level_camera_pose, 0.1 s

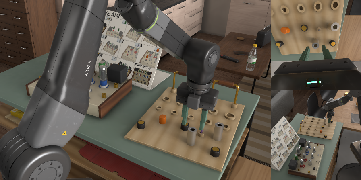R 181 518 710, 0 100 0, 89 0 -45, 44. Base. Camera 610, 0 49 87, 100 -1 0
R545630427500600500589500455044 B500500500

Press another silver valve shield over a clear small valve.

hold
